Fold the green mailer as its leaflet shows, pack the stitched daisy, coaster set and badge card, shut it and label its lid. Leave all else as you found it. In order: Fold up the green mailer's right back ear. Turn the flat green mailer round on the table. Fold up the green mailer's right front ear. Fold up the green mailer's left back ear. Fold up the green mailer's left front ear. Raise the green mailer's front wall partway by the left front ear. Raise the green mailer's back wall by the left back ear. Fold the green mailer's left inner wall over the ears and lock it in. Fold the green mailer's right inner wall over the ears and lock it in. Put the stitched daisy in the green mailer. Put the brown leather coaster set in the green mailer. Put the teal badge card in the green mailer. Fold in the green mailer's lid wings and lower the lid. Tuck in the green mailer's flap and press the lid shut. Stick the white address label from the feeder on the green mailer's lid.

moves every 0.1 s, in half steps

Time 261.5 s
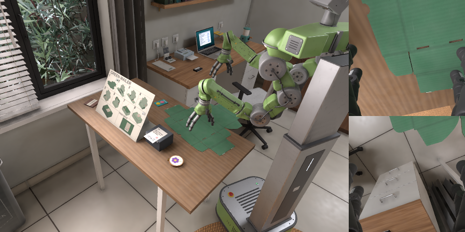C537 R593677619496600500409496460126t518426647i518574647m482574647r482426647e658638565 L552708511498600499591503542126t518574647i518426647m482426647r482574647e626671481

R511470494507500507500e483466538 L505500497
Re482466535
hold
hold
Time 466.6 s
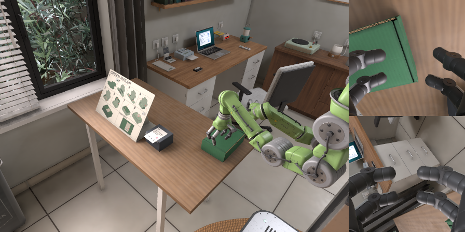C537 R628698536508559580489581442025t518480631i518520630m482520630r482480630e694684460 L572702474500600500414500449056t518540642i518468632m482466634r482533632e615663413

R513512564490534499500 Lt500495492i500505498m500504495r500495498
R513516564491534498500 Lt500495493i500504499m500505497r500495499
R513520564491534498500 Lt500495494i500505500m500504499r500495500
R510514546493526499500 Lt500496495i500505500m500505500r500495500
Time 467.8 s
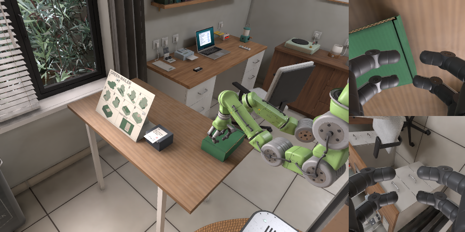C537 R631701551530564570475577441025t518480631i518520630m482520630r482480630e678680471 L572703474500600500414500449021t518521631i518485630m482483631r482515631e615663413

Lt500495500i500505500m500505500r500495500
Lt500495500i500505500m500505500r500495500
Lt500495500i500505500m500505500r500495500
Lt500495500i500505500m500505500r500495500
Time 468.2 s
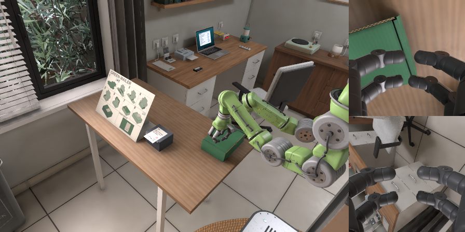C537 R631701551530564570475577441025t518480631i518520630m482520630r482480630e678680471 L572703474500600500414500449008t518515631i518491631m482489631r482509631e615663413

Lt500495500i500505500m500505500r500495500 B500503499
Lt500495500i500504500m500505500r500495500 B501509498
Lt500495500i500503500m500505500r500497500 B501517496
Lt500495500 B502526495
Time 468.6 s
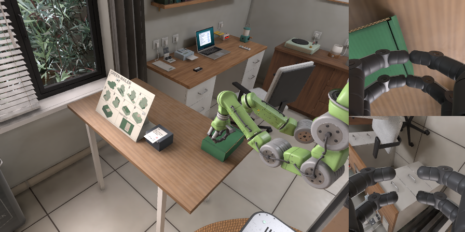C537 R629701549531565570474576441025t518480631i518520630m482520630r482480630e676680468 L569702472500600500414500450000t518509631i518495631m482493632r482506631e612663411

R497500495 Lt500495500 B503533493
Lt500499499i500503499m500504498r500496498 B504540492
Lt500498498i500505498m500506497r500495497 B504546490
Li500505497 B504551489
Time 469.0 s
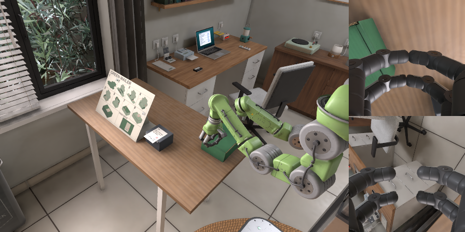C537 R619701538532565569472576442025t518480631i518520630m482520630r482480630e665680458 L557703463500600500412500452000t518508631i518495631m482494632r482506631e600663402

Lr500495497 B505556488
B505560487
B506563486
Lm500504497 B506565486
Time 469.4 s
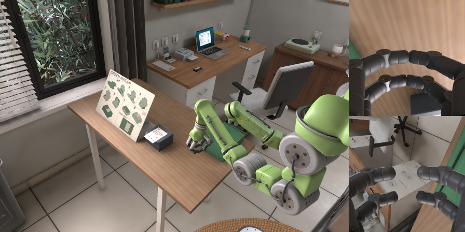C537 R605701523535564568470576443025t518480631i518520630m482520630r482480630e648680442 L540703450500600500411500455000t518508631i518496631m482494632r482506631e581663389

Li500503498r500496497 B506567486
B506566486
Lt500498498 B506566486
B506564486
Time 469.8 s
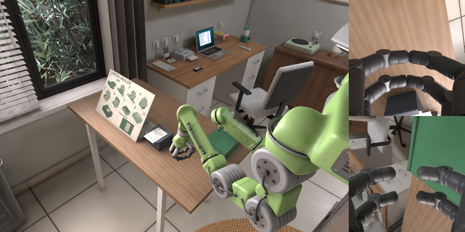C537 R588701508538564566468577444025t518480631i518520630m482520630r482480630e628680425 L520703438500600500409500459000t518508631i518495631m482494631r482506631e558663375

Li500503498m500503498 B505561487
Lr500497498 B505558488
Lt500499499 B504553489
B504547490
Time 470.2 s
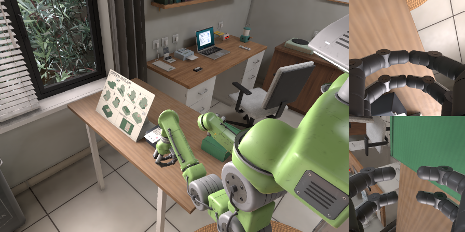C537 R573701495540564565466577445025t518480631i518520630m482520630r482480630e610680411 L503703428500600500407500462000t518508631i518496630m482494631r482506631e539663363

L504502501i500502498 B504541491
Lm500503498 B503535492
B502528494
B502520496
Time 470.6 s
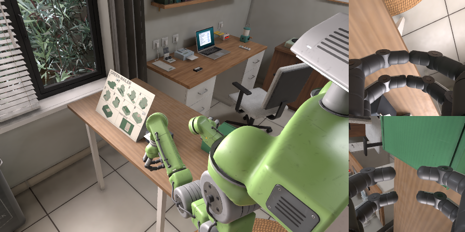C537 R564701489542564564465577446025t518480631i518520630m482520630r482480630e598680402 L493703422500600500407500464000t518508630i518495630m482494631r482506631e526663356

B501511498
Lr500498498 B501505499
Lm500502498 B502506499
B506512497
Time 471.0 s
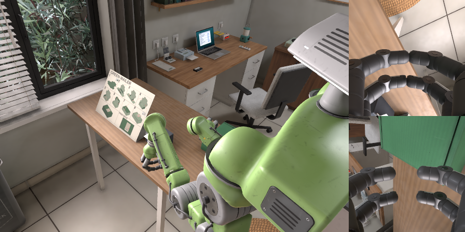C537 R563701488542565564464576446025t518480631i518520630m482520630r482480630e595680400 L491702422500600500406500465000t518508630i518495630m482494630r482506630e523663355

B509521495
B513530493
B517538491
B520544489
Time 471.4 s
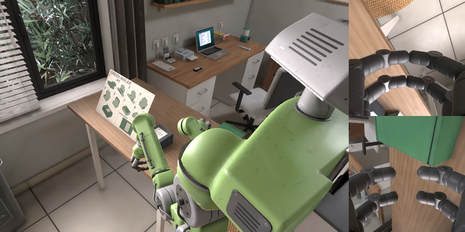C537 R552701485543564563463576447025t518480631i518520630m482520630r482480630e584680398 L478702421500600500406500467000t518508630i518495630m482493630r482506630e511663353

B522550488
B525555487
B527559486
B528561485
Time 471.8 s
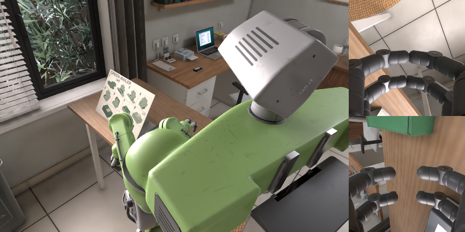C537 R532701481546564561461576448025t518480631i518520630m482520630r482480630e562680393 L456702420500600500404500471000t518508630i518495630m482493630r482506630e487663351

B529564485
B530565484
B530566484
Li500502499 B529564485
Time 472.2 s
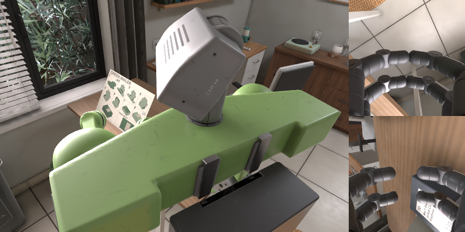C537 R509701478549564559459577450025t518480631i518520630m482520630r482480630e535680388 L430703420500600500403500475000t518508630i518495630m482493630r482506630e458663350

B528562486
B527559486
B525555487
B523548488
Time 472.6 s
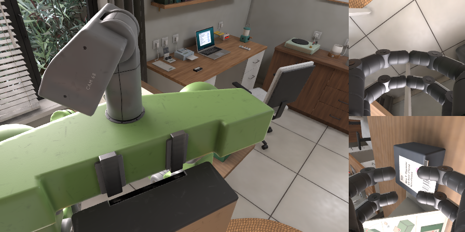C537 R484702476552564557458577452025t518480631i518520630m482520630r482480630e511680383 L403705422502600500402501479000t518508630i518495630m482493630r482506630e432663349

B521542490
Lr500498499 B518534493
B513527494
B508519495
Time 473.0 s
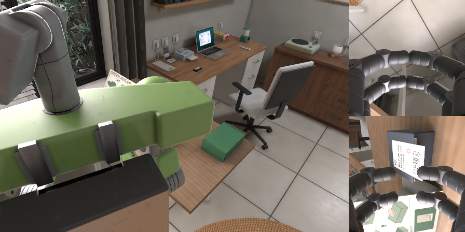C537 R474701476553564556457577453025t518480631i518520630m482520630r482480630e500682378 L392703424501600501402501481000t518508630i518495630m482493630r482506630e419662346

B504512497
R502504504 L505508497
hold
R491514508 Lm500502499
